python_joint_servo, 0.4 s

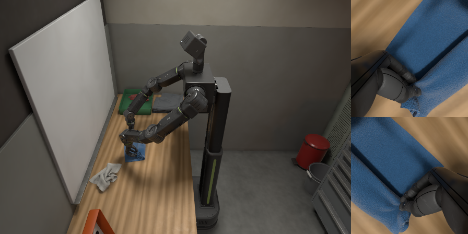R joints 60 15 -112 46 98 -52 24, 468 -124 33, -69 -1 -72, 71 16 -69, 0, tips 14 31 105, 18 40 105, 4 42 105, -11 38 102, -23 40 92. L joints 46 9 -77 47 63 -65 36, 457 52 33, -69 -7 -72, -73 8 68, 4, tips 14 -26 105, 19 -43 106, 3 -43 105, -10 -34 100, -24 -40 91. Torso joints 918. Base. Camera 214 1279 1254, -2 -81 -59, -100 1 2
right.servo_j([1.054, 0.259, -1.962, 0.806, 1.715, -0.908, 0.420])
right.gripper.move(0.000)
right.move_thumb(0.014, 0.031, 0.105)
right.move_index(0.018, 0.040, 0.105)
right.move_middle(0.004, 0.042, 0.105)
right.move_ring(-0.011, 0.038, 0.102)
right.move_little(-0.023, 0.040, 0.092)
left.servo_j([0.799, 0.165, -1.339, 0.816, 1.096, -1.142, 0.624])
left.gripper.move(0.004)
left.move_thumb(0.014, -0.026, 0.105)
left.move_index(0.019, -0.043, 0.106)
left.move_middle(0.003, -0.043, 0.105)
left.move_ring(-0.010, -0.034, 0.100)
left.move_little(-0.024, -0.040, 0.091)
torso.move(0.918)
base.move(0.000, 0.000, 0.000)

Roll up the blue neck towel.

right.servo_j([1.042, 0.236, -1.950, 0.751, 1.729, -0.926, 0.383])
right.move_thumb(0.019, 0.072, 0.080)
right.move_index(0.015, 0.018, 0.092)
right.move_middle(0.004, 0.029, 0.098)
right.move_ring(-0.011, 0.039, 0.102)
left.servo_j([0.803, 0.151, -1.333, 0.783, 1.107, -1.146, 0.604])
left.gripper.move(0.000)
left.move_thumb(0.019, -0.069, 0.081)
left.move_index(0.015, -0.018, 0.092)
left.move_middle(0.005, -0.030, 0.098)
left.move_ring(-0.010, -0.033, 0.100)
